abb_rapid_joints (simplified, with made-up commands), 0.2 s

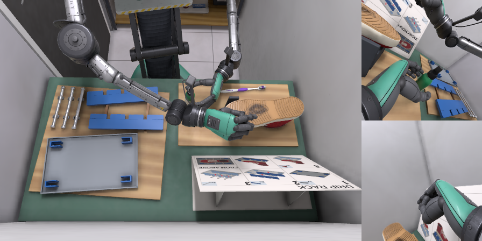R joints 71 9 -93 60 52 27 68, 566 209 260, -2 96 -28, 75 20 63, 0, tips 22 44 81, 17 47 124, 6 44 74, -10 40 66, -23 38 60. L joints -17 21 -6 106 100 -40 -6, 385 78 86, 2 -98 -22, -100 -2 0, 56, tips 15 -10 125, 21 -82 126, 4 -80 125, -12 -81 122, -27 -81 109. Torso joints 327. Base. Camera 782 -60 911, -35 9 -93, 19 98 3
T_ROB_R: MoveAbsJ [70.9,9.0,-93.3,60.1,52.3,27.1,67.9], v10, fine, tool0;
T_ROB_R: g_MoveTo 0.0;
T_ROB_R: Set_thumb [21.5,43.8,80.7];
T_ROB_R: Set_index [17.3,46.9,124.2];
T_ROB_R: Set_middle [5.9,43.5,74.4];
T_ROB_R: Set_ring [-10.3,40.0,65.9];
T_ROB_R: Set_little [-22.6,38.4,59.7];
T_ROB_L: MoveAbsJ [-17.2,20.7,-5.9,105.8,99.9,-39.8,-6.4], v10, fine, tool0;
T_ROB_L: g_MoveTo 55.8;
T_ROB_L: Set_thumb [15.3,-10.3,124.6];
T_ROB_L: Set_index [20.9,-82.2,125.5];
T_ROB_L: Set_middle [4.2,-80.2,125.4];
T_ROB_L: Set_ring [-12.4,-81.1,121.6];
T_ROB_L: Set_little [-27.3,-80.9,109.2];
Set_torso [327.4];
Set_base [0.0,0.0,0.0];

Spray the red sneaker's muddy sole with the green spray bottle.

T_ROB_R: MoveAbsJ [70.9,9.0,-93.3,60.2,52.4,27.0,67.8], v10, fine, tool0;
T_ROB_R: Set_thumb [21.4,43.9,80.7];
T_ROB_R: Set_index [16.7,47.7,125.0];
T_ROB_R: Set_middle [5.7,43.7,74.3];
T_ROB_R: Set_ring [-10.4,40.0,65.8];
T_ROB_R: Set_little [-22.6,38.5,59.6];
T_ROB_L: MoveAbsJ [-17.1,21.0,-6.3,105.8,100.0,-39.3,-6.3], v10, fine, tool0;
T_ROB_L: g_MoveTo 48.1;
T_ROB_L: Set_thumb [15.3,-14.3,124.7];
T_ROB_L: Set_index [20.9,-77.2,125.5];
T_ROB_L: Set_middle [4.2,-75.2,125.4];
T_ROB_L: Set_ring [-12.4,-76.1,121.6];
T_ROB_L: Set_little [-27.3,-75.9,109.2];
Set_base [0.0,-0.1,0.0];
